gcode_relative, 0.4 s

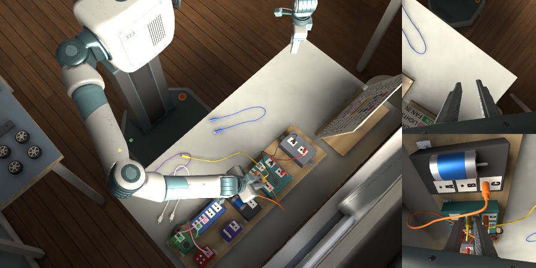R 702 2 71, 15 56 -81, -97 26 0, 22. L 425 471 211, -1 -1 -100, -70 71 0, 33. Base. Camera 937 -374 1589, -33 21 -92, 68 73 -7

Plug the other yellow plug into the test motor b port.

T1 G91 G1 X-18.1 Y-42.6 Z55.1 A-1.6 B0.3 C8.8 S21.6
T2 G91 G1 X8.4 Y-91.3 Z-17.2 A-6.6 B6.3 C-2.8 S32.9
